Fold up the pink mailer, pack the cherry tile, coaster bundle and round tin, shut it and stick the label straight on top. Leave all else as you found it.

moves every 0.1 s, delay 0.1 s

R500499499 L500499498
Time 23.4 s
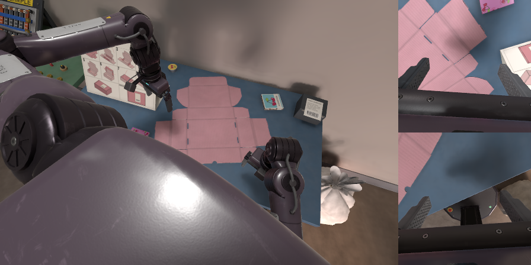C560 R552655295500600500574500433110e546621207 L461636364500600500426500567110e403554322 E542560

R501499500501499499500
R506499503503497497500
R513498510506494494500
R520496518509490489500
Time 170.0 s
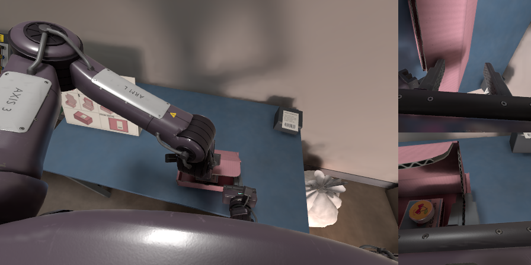C557 R537668311512542590599500486002e595612235 L510643316523589539511458590061e434549319 E507557

L501530518493500501500
L501523522
R499498499500499500500 L499507506e499501501
L496492488e500495500
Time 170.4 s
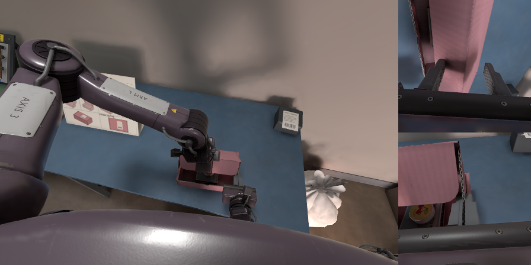C557 R537667311512542590599500486002e595611235 L511654322521593531512466594062e432552319 E507557

R499499498 L497481482504500499500e501491501
L497477485506500499500
L498485491504500499500
L499495497
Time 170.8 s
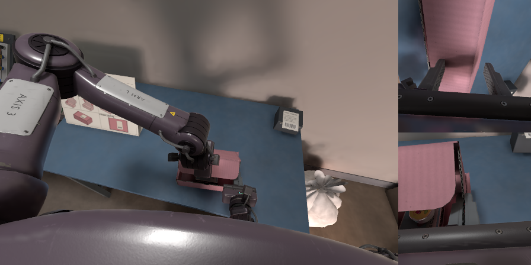C557 R537667311512543590599500487002e595611235 L510646315522591536512461591062e433549319 E507557

hold
hold
hold
R500499500501500500522
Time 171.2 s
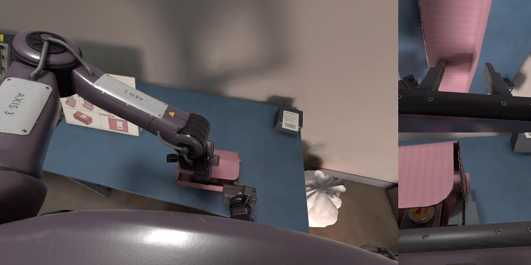C557 R537667311512543590599500487002e595611235 L510646315522591536511461592062e433549319 E507557

R500499500501501500500e499501494
R501499502e498502492
R502498499500501500500e499501492
R505493487498499499500e507496483
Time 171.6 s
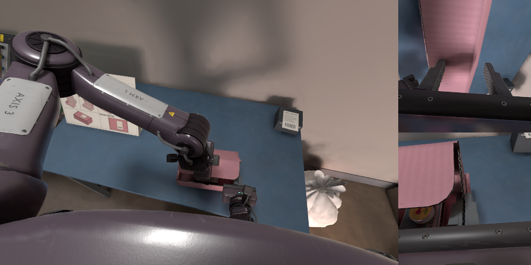C557 R538666311512543589599500486018e595612232 L510646315522591536511461591062e433549319 E507557

R508489475496496497500e515489473
R517491479493493495500e527479478 L500499498501500500500
R524496490490490493500
R527500496489488493500
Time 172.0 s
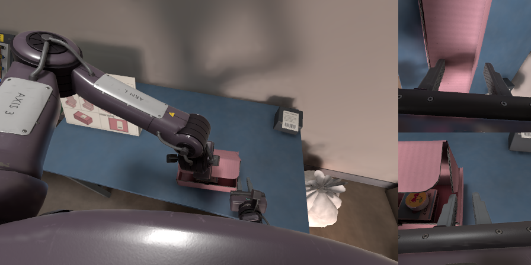C557 R545664304507552585600492497024e606603224 L510646316522590536511460591062e433549319 E507557

R524501498489488493540
R517501500490487494540
R509502501491486495540
R502503502492485495540
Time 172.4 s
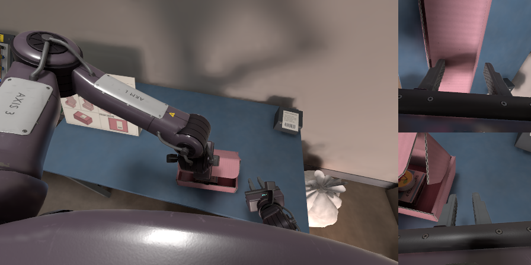C557 R553665304494566575596483522028e619587226 L509646315522590536511461591062e433549319 E507557

R498503504493484496540
R496504505493483497535 L499500499
R495505504493483497500
R494505505494484497500
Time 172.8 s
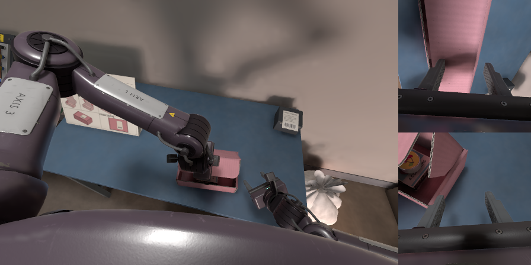C557 R551667307480573565586481547066e624578229 L510646315522590536511461591062e433549319 E507557

R492505504494483497500
R492504505493483497500
R493505505493484497500
R493505504493483497500
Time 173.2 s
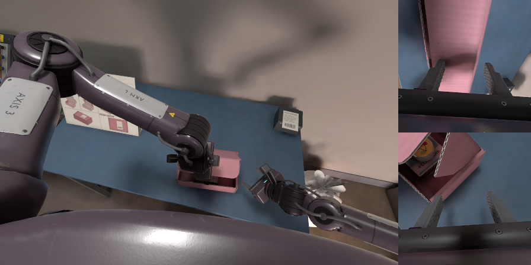C557 R549670309469580551571484569070e625576233 L509646315522590536511461591062e433549319 E507557

R493505504493483497500
R493504505494483498500
R493504504494483498500
R494504504493484497500
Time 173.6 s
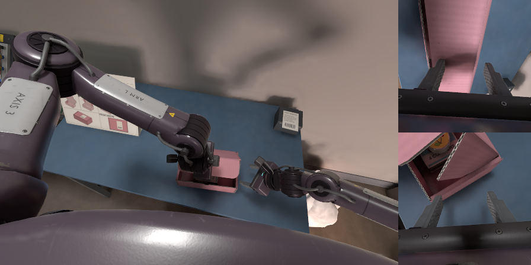C557 R546671312462585536552488584070e623578240 L509646315522590536511461591062e433549319 E507557

R494504504493484496500
R494504504494483497500
R494504504494483497500
R495504504493484497500e487506530
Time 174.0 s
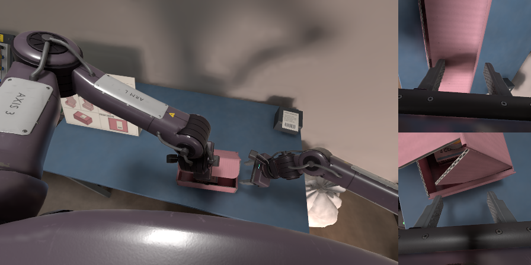C557 R544674314459589517529495596070e619582250 L509646315522590536511461591062e433549319 E507557

R495503503494485497500
R497501502496491498500
R498500500499497499500
hold
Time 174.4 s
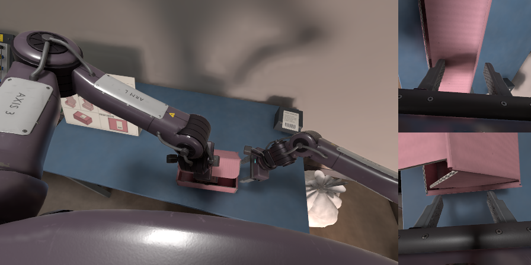C557 R543674315460591506515500599070e616583257 L510646315522590536511461591062e433549318 E507557

hold
R496504500500500500500
R492508502
R494510501
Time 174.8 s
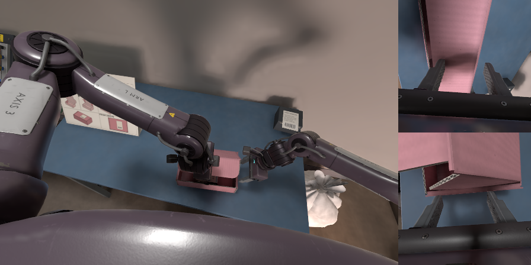C557 R542676316460591506514500599070e614585259 L509646315522590536511461591062e433549319 E507557

R498510500
R499509499
R499510498 L499501500
R499511498 L498510503497501500500
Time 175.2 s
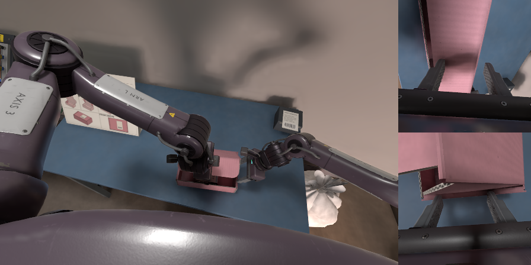C557 R541679317458591506514500599070e613586260 L510647316522591536512461591062e433549320 E507557

L497519505495501500500
L496523504496501501500
R500511498 L497524502
L498525500
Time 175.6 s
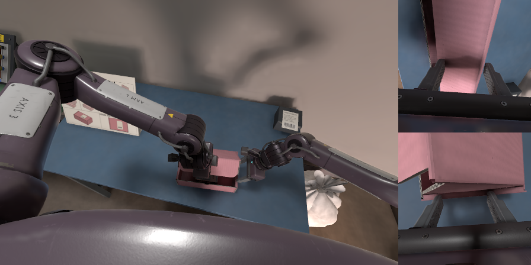C557 R541679317458591506514500599070e613586260 L509655317522592531513466593062e432554319 E507557

L499524500e505513499
L499524502e505510500
L499524502500500499497e504512498
L499526499500500500497e505515498
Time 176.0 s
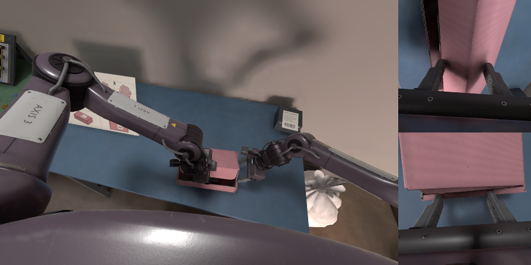C557 R541679317458591506514500599070e613586261 L509667317522592531513466593062e433560319 E507557

L499527496e506516498
L498520493495500500493e503510498
L498509492491499501500
L498505489489500502500
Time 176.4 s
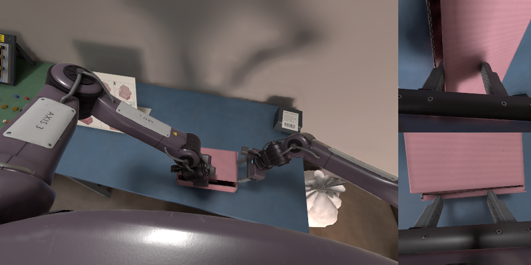C557 R541679317458590506514500599070e613586260 L509673315521594527513470594055e435564318 E507557

L498506486487500501491
L497507484486500501500
L497511480483500502500
L496513477480500502500
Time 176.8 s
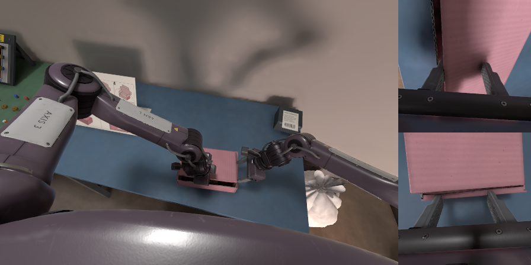C557 R541679317458591506514500599070e614586260 L509673314520595522513475596055e435564318 E507557

L496515474476500502500
L495519474477501502500
L495522481
L496520486
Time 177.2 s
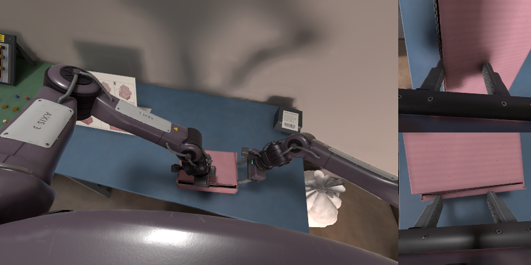C557 R542679316458591504513501599071e613586261 L509674311520597515511482598058e434565318 E507557

hold
hold
hold
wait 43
L497513489487501502514
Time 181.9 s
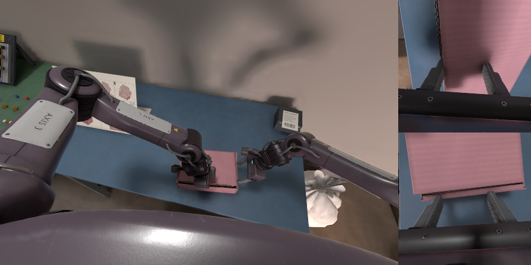C557 R542679316458591504513502599071e613586261 L508675311520597515511482598058e434565318 E507557

L498510490489500502500
L499506492490498502500
L499505493490497501500
L500507495489498501500
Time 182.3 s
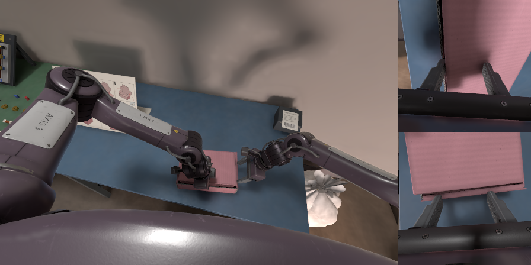C557 R542679316458591504513502599071e613586261 L508675309520597515510482598072e434566318 E507557

L500504499491499501500e504498501
L499504498492499501500
L499504498493500501500
L499504498494500500500
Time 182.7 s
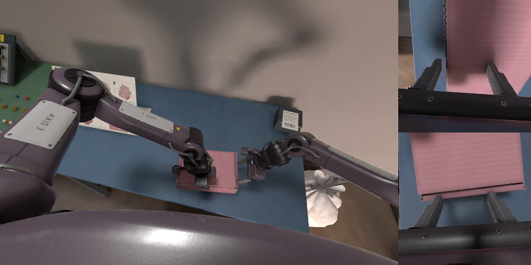C557 R541679316458591504513502599071e613586261 L508677309518598506509492599072e435566318 E507557

L499504498495500500500
L499505498496500500500
L499505497496500500500
hold
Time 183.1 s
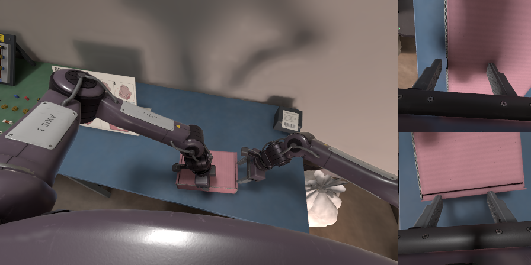C557 R541679316458591504513502599071e613586261 L508678308518598500508499600072e435567317 E507557

L499502499
L499502499499500500500
hold
R499508502 L498499499
R500497503 L498488500
R503485504503502498460 L496475503500500500460
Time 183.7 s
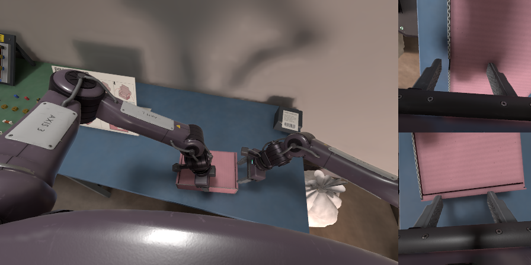C557 R542678316459591504513501599070e613585260 L508676308518598499508500600072e434566317 E507557

R515480510507502497460 L482472511501500499460
R530483516511503496460 L468476519502500497460e461478495
R538489520514503496500 L461480524503501496500e454478490
R541494523515503495500 L458483527503501496500e456480486
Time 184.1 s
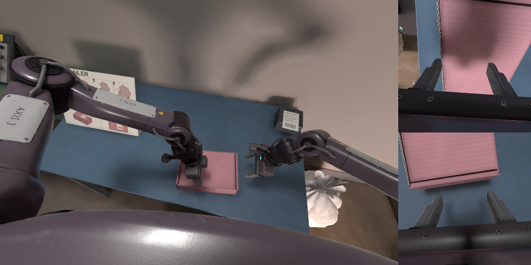C557 R556671324465591522517483597056e620579253 L494664317522598502509496600050e419556314 E507557

R544495525516504495463 L457485529503500496460e457482482
R544495526516503496500 L460486527503500496469e461485480
R544495525515503496500 L476491515501500497500
R544495524515504495500 L492497504500500499500
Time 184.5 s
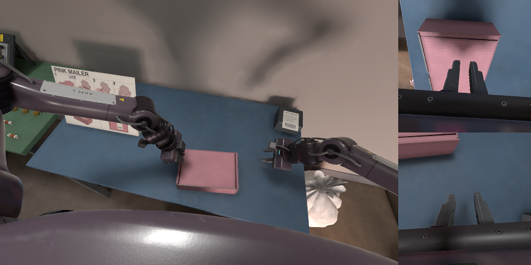C557 R576669335473585545520460589026e625574245 L481659326527596504509493599012e403550307 E507557

R544494524516504495500
R545494524516503496500
R544494524515503496500
R542493524515504495500 L499501499
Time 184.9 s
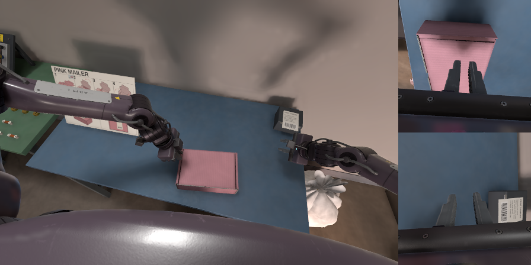C557 R593667345480576562521441578026e626572241 L481659326527596504509493599012e402550307 E507557

R543492524516504495500
R543492523515503495500
R543492523515503495500e496508507
R540493521514503496500
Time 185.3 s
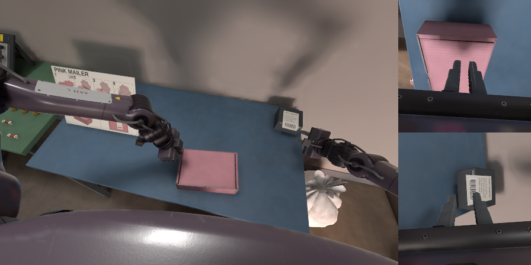C557 R613663356489560579519423561026e625574241 L481659326527596504509493599012e402550307 E507557

R524495513509502497500
hold
R498499499501501500500
hold
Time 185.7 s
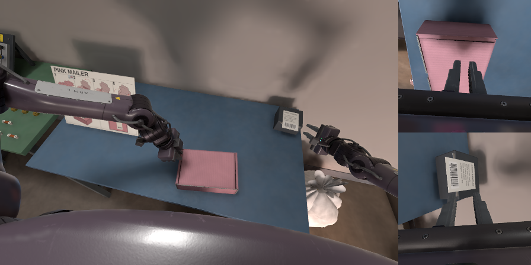C557 R619662360492554584518418554026e624576242 L481659326527596504509493599012e402550307 E507557

hold
hold
hold
R495508501507500498497
R490517502514500496497
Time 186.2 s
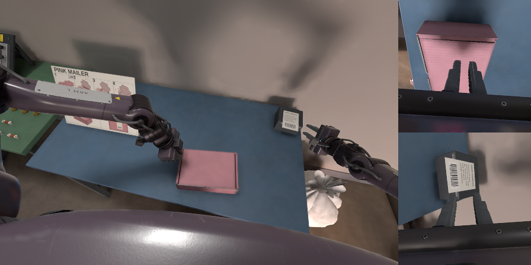C557 R619662360492552585518417553026e623578242 L481659326527596504509493599012e402550307 E507557

R488521501516500495500
R489519503516500494500
R489518506515500495497
R491516509513500496500
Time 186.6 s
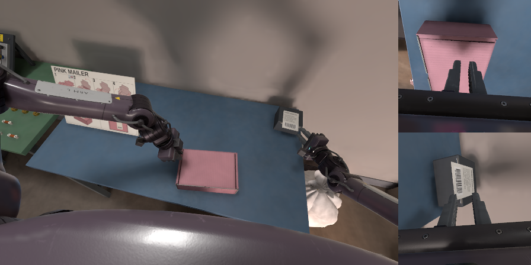C557 R615672362495532595511406532020e612594247 L481659326527596504509493599012e402550307 E507557

R493511512509500497500
R496506516505500498500
R499502518
R499502516501501499500
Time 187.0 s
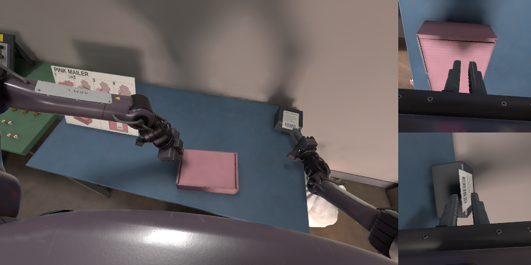C557 R613677368495520598507402521020e599603255 L481659326527596504509493599012e402550307 E507557

R499500510
hold
hold
R500499498500500500480
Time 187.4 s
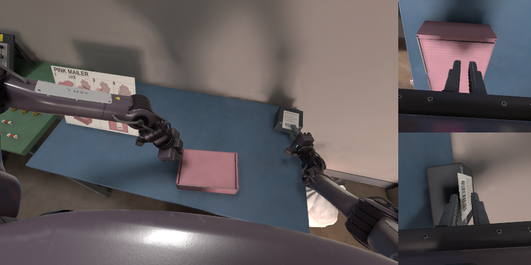C557 R613677372496520598507402520020e596605258 L481660326527596504509493599012e402550306 E507557

hold
R499498499
hold
hold
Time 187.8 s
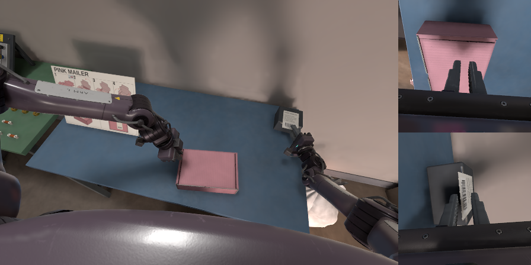C557 R613677372496520598507402520020e595605258 L481660326527596504509493599012e402550306 E507557

hold
hold
hold
hold
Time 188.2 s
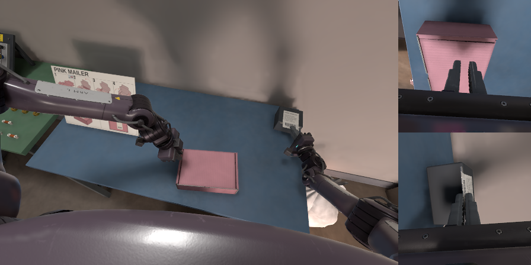C557 R613677372496519598507402520000e596605258 L481659326527596504509493599012e402550307 E507557

hold
R499488497502500500500
R499475494504500499500
R495462489506499498500
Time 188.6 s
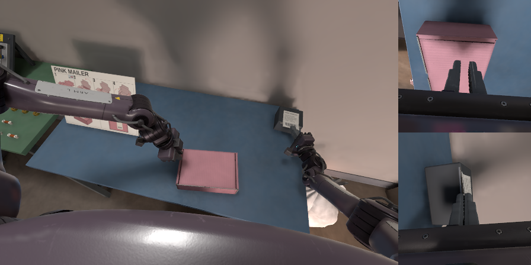C557 R613674371496517598506402517000e601602254 L481660326527596504509493599012e402550306 E507557

R489456485507499498500
R474469480505498499500e523483483
R459488475502497499500
R453497474501497500500
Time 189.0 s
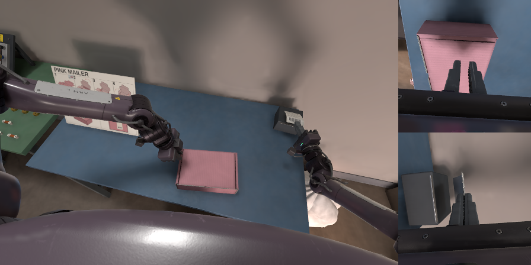C557 R605660365494510599503401511000e612595246 L481659326527596504509493599012e402550307 E507557

R453501473501497500500
R453501472501497500500
R453501472500497500500
R454501472500497500500
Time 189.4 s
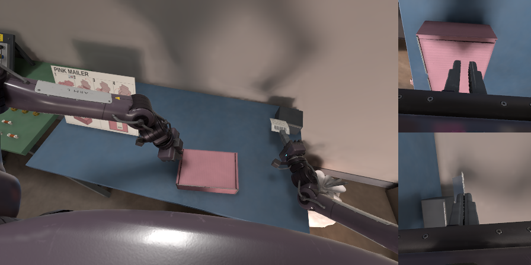C557 R584660352490510599503401510000e612596240 L481659326527596504509493599012e402550307 E507557

R454502472500497500500
R453502472500497500500
R453501473501496500500e490510498
R454502472501496500500e489511499
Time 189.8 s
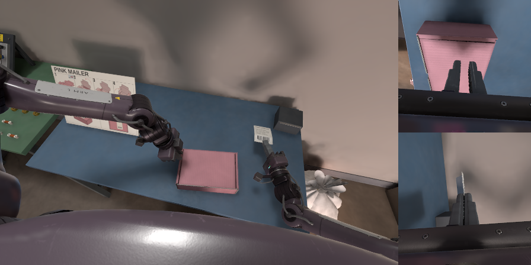C557 R564661340486510598502401511000e609600237 L481659326527596504509493599012e403550307 E507557

R454501473500497500500 L502500500
R454502472500497500500 L513502501500500501500
R455501472501497500500 L525504503499500501500
R455502472500497500500 L531505505498500502500
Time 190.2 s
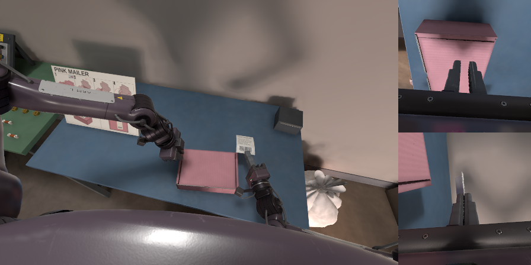C557 R541662327481510598502401510000e603606235 L487661327526596504509494599012e409551310 E507557

R455502473500497500500 L532504505
R455502472500497500500 L532504504499500501500e533506513
R455503472500497501500 L530505504498500501500e536505512
R463510477498498501500 L530505504498500502500
